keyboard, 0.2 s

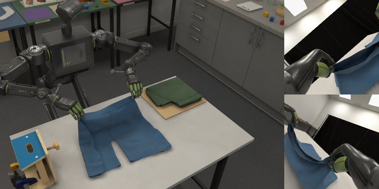R -277 1120 1230, 57 80 -18, 73 -60 -33, 0, tips 17 45 122, 21 59 126, 4 55 124, -12 52 122, -27 54 109. L 3 1131 1420, 18 77 -62, -20 64 74, 0, tips 16 -48 121, 23 -59 126, 4 -54 124, -12 -51 122, -27 -53 109. Base. Camera 1315, 3 62 79, 100 -5 0

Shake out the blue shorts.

R> a30 f68 w45 i1 q1 j3 L> a32 f68 w47 i2 j1
